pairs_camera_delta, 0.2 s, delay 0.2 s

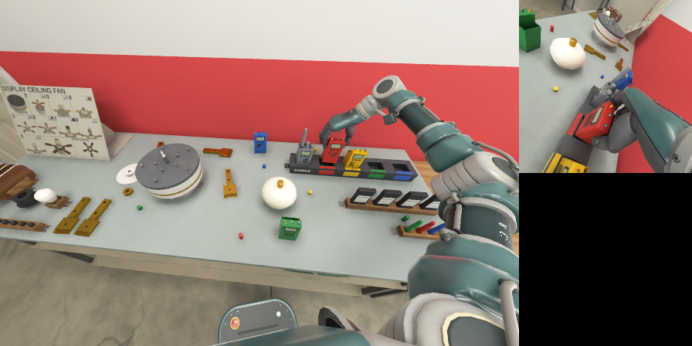R 280 -109 659, 1 65 76, -99 -9 9, 50, tips 15 10 125, 21 76 126, 4 75 126, -13 67 122, -28 69 109. Base. Head -9 50. Camera 1378, 0 -64 -77

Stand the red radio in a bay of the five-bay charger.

position x=-2 y=+7 z=+11 rotation rx=-0.1 ry=-2.5 rz=-2.3 grip=-15 thumb thumb_x=+1 thumb_y=+30 thumb_z=-5 index index_x=-1 index_y=-17 index_z=-3 middle middle_x=+0 middle_y=-13 middle_z=-3 ring ring_x=+0 ring_y=+0 ring_z=+0 little little_x=+0 little_y=+0 little_z=+0
